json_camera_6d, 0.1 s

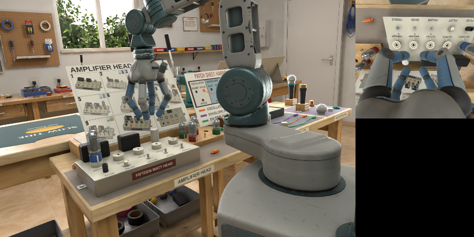R -89 -20 798, 6 97 22, -99 3 14, 42, tips 0 -30 158, 31 0 158, 0 31 158, -30 0 157. Base. Camera 306, -7 -97 -22
{"arm": {"position": [-0.089, -0.020, 0.798], "rotation": [-0.133, 0.224, -0.966, -0.989, 0.028, 0.143], "gripper": 0.042, "thumb": [0.000, -0.030, 0.158], "index": [0.031, 0.000, 0.158], "middle": [0.000, 0.031, 0.158], "ring": [-0.030, 0.000, 0.157]}, "base": [0.000, 0.000, 0.000]}

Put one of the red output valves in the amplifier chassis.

{"arm": {"position": [-0.048, -0.020, 0.834], "rotation": [-0.077, 0.223, -0.972, -0.995, 0.048, 0.089], "gripper": 0.042, "thumb": [0.000, -0.030, 0.158], "index": [0.030, 0.000, 0.157], "middle": [0.000, 0.031, 0.158], "ring": [-0.030, 0.000, 0.157]}, "base": [0.000, 0.000, 0.000]}
